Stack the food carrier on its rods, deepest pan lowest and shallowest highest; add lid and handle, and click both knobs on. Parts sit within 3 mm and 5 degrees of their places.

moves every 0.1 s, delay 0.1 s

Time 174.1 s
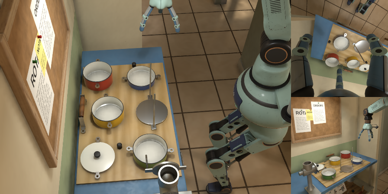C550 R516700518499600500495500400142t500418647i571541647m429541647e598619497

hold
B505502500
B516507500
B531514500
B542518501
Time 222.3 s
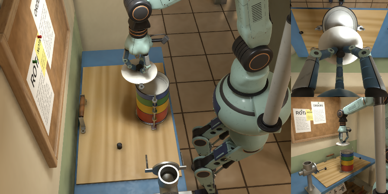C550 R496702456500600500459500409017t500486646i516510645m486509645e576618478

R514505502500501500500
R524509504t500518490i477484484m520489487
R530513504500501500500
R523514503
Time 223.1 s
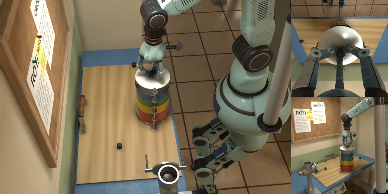C550 R508712458500600500457500410017t500486646i516510645m486509645e585616480

R501516500
R500514500
R500510500
R500505500
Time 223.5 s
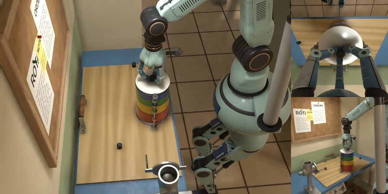C550 R508718458500600500457500410017t500486646i516510645m486509645e582616480

hold
hold
Rt500509495i488491493m510494494
R500498500t500500499i499500500m501500500
R500493500t500498500i502501500m498501500
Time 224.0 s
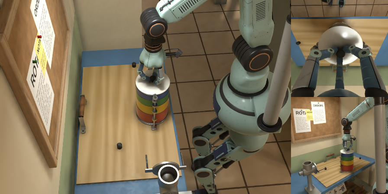C550 R508719458500600500457500410018t500485646i517510646m485509645e582616479

R499487500t500497500i503502500m497502500
R498484500t500488500i508505500m491505500
R494486499500502500500t500488501m492505501
R481493498500505501500i505502501m494503501
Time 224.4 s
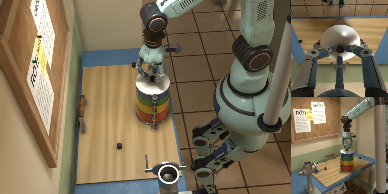C550 R507713458500600500457500410032t500477646i522513646m480512645e583616480

R467500498500508502500m497501501
R456505497500513502500
R451509496499518503500t500499500
R450513496499521505500
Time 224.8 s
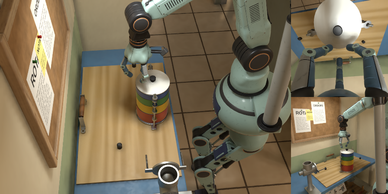C550 R492714456498600500443498418041t500472647i525514647m476514646e574619478

R451514497499522506500
R451515496498523506500
R452516496497524506500
R453518496497524506500
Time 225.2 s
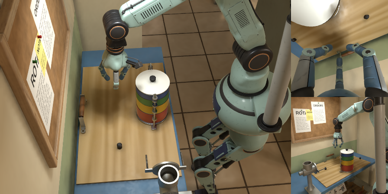C550 R470720455491600499419492442042t500471647i525514647m475514646e557626474

R454520497496524505500
R454522497496523505500
R454524496496520505500
R458526496497516505500
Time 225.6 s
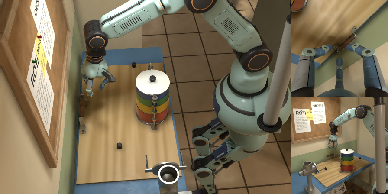C550 R449729453484599499405484473042t500471647i525514647m475514646e542637471

R465526497497513504500
R478521498498508503500
R489516499499505502500
R496508499
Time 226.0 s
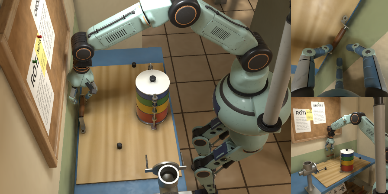C550 R436739452480598498403480490042t500471647i525514647m475514646e530650469

hold
hold
hold
R500507500
R500515500
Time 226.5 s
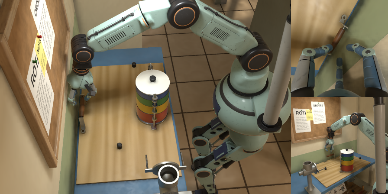C550 R436740452479598498403479492042t500471647i525514647m475514646e529651469

R499525500
R500531500
R500527500
R500519500
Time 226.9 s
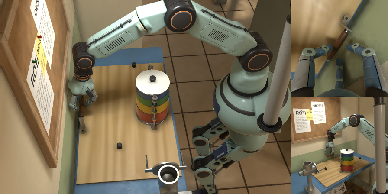C550 R436750452479598498403479491042t500471647i525514647m475514646e527654469

R500510500
hold
hold
hold
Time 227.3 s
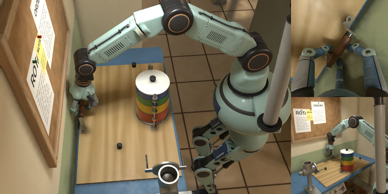C550 R436755452479598498403479491042t500471647i525514647m475514646e525657468

Rt500504501
Rt500505501
Rt500505501
Rt500505500
Rt500505500
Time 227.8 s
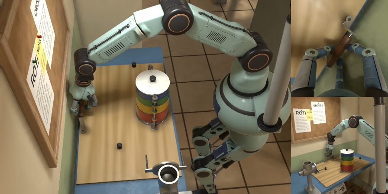C550 R436755452479598498403479491038t500476648i525514647m475514646e525657468

Rt500506500
Rt500506500
Rt500506500
Rt500505500
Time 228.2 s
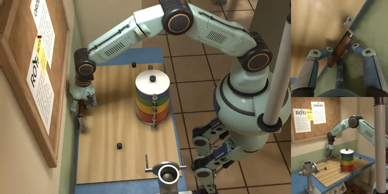C550 R436755452479598498403479491035t500481648i525515647m475515647e525657468

Rt500506500
Rt500507499
hold
R500499500
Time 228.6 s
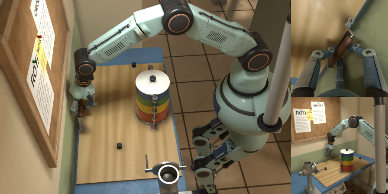C550 R436755452479598498403479491034t500484649i525516647m475516647e525657468

R500493500m500497500
R502484500
R511471501
R521460502
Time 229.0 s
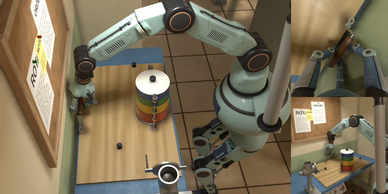C550 R437750452479598498403479491034t500484649i525516647m475516647e527655469

R532455502
R540457502
R545458503
R547460503
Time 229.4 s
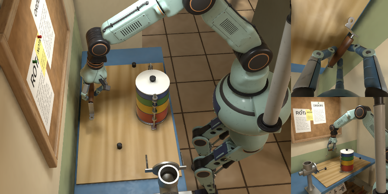C550 R451731453479598498403478491034t500484649i525516647m475516647e540639471

R549461503
R549463503
R550463503
R551463503500499499500
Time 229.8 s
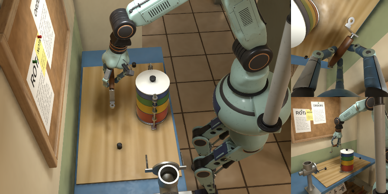C550 R473715454478598498403478491034t500484649i525516647m475516647e562624475

R551465503
R551467503
R547471503
R542476503
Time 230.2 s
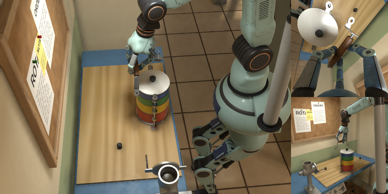C550 R495700456478598498403478491034t500484649i525516647m475516647e586615481

R531486502
R518496501
R507500500
R502500500
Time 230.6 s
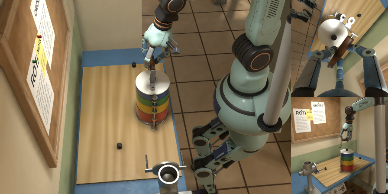C550 R507695457479598498403479491034t500484649i525516647m475516647e600614485

hold
hold
R501504501501500497500
R502508501501499495500
R502512501
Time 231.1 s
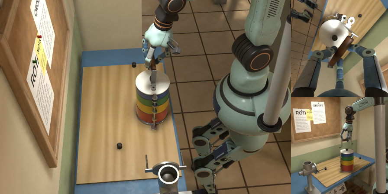C550 R508695457481598498402481490034t500484649i525516647m475516647e599614485

R502515501500500499500
R502514500
R501512500
R500511500
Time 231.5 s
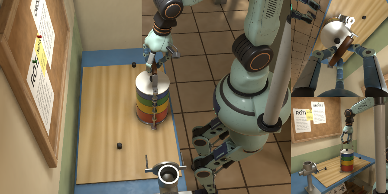C550 R508701457484599499402484490034t500484649i525516647m475516647e597614484

R500511500
R500510500
R500508500
R500505500
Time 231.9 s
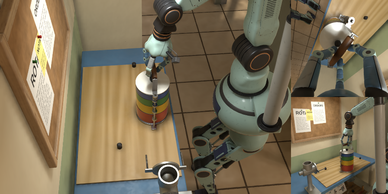C550 R508706457484599499402484490034t500484649i525516647m475516647e596614484

hold
hold
Rt500503499i500498500m500498500
R500498500t500501500i500499500m500499500
R500491500t500499500i501501500m499501500
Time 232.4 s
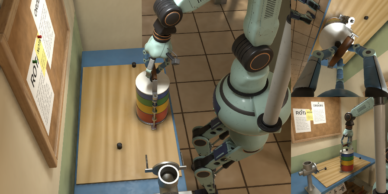C550 R508707457484599499402484490034t500485649i525517647m475516647e595614483

R499484499t500497500i503502500m497502500
R496477495t500495499i505503500m495503500
R490475488500500499500t500482497i508503500m492503500
R478482473t500486497i505501499m495501499
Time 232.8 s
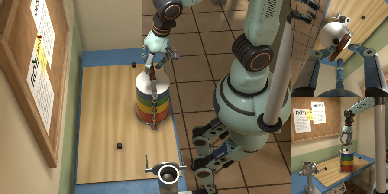C550 R507699456484599499402484490043t500480649i529519647m472519647e596614484

R467493459500500498500t500492498i500498499m500498499
R463507452501499497500t500501499i495496499m505496499
R463519452500499496500i493496500m507496500
R465530455500500496500i495497500
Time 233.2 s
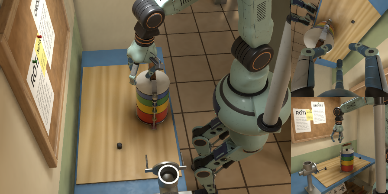C550 R494698438488599500401488489050t500470647i529517646m471517646e580617477

R469538460500500497500
R474547466499499497500m501499500
R478553472499499497500
R483559479500499497500
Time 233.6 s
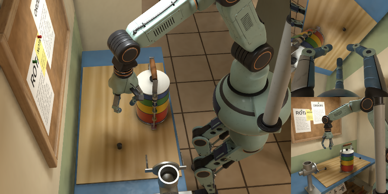C550 R481716421495600500401495488043t500470647i526515646m475515646e559627464

R487561484500499497500
R492559490499500497500
R496553495499500498500
R499539498
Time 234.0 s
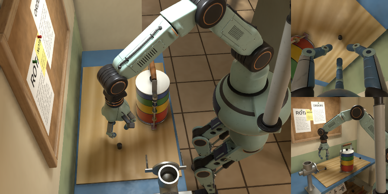C550 R476742415500600500401500488043t500470647i526515646m475515646e545639455

R500525500
R500512501
hold
hold
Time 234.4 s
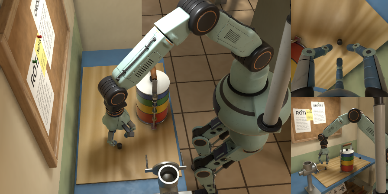C550 R476751415500600500401500488043t500470647i526515646m475515646e540644453

hold
R500507500
R500516500
R500528500
R501534499
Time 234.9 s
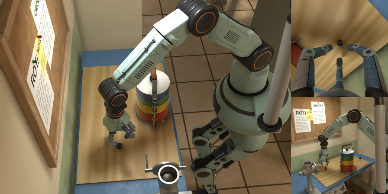C550 R476754415500600500401500488043t500470647i526515646m475515646e539646452

R501530500
R500520500
R500510500500500500500
hold
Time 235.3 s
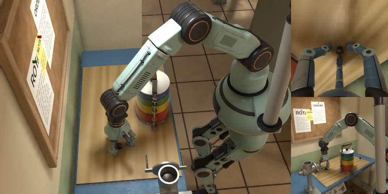C550 R476767415500600500401500488043t500470647i526515646m475515646e535651450

hold
Rt500506500i495497500m505497500
Rt500512500i490494500m510494500
Rt500512500i490494500m510494500
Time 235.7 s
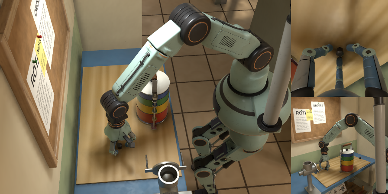C550 R476767415500600500401500488038t500474647i524514647m477513647e535652450

Rt500512500i490494500m510494500
Rt500505500i496497500m505497500
Rt500504500i495497500m505497500
Rt500502499i496498498m503498498
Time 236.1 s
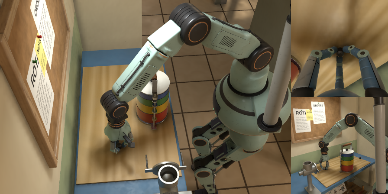C550 R476767414500600500401500488017t500485647i516509647m486508647e535652450

Rt500506497i492495496m507496496
R500500500t500507496i491494494m508496495
R500493500
R501485500500499500500i492495496
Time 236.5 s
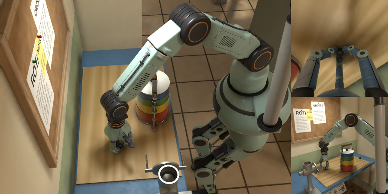C550 R476767415500600500401500488014t500486646i515508646m487507646e535652450

R508474499500498500500
R516465497500496500500
R526457497500492500500
R533453498500489500500
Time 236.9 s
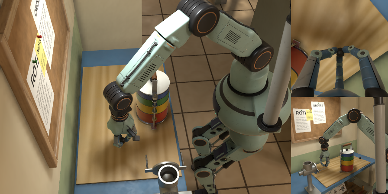C550 R481754414500600500402500483014t500486646i515509646m487507646e540645452

R536452502500488499500
R536454507501487499500
R534453513501486499500
R531454518500486499500
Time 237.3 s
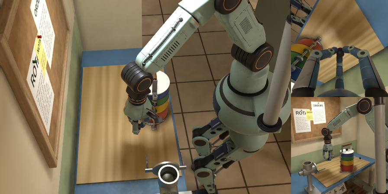C550 R497733416499600500407499464014t500486646i515509646m487507646e556630458

R527455524500487499500
R523456530500488499500
R517461534501490499500
R510469534501493499500
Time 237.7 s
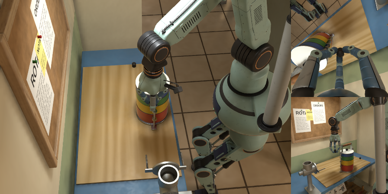C550 R508714427499600499415499447014t500486646i515509646m487507646e573619471

R504482527501496499500
R501494517501498499500
R500499508
hold
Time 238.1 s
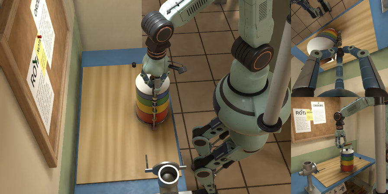C550 R510707437500600500419500442014t500486646i515509646m487507646e582616477

hold
hold
R500508501
R500515502
R500516501
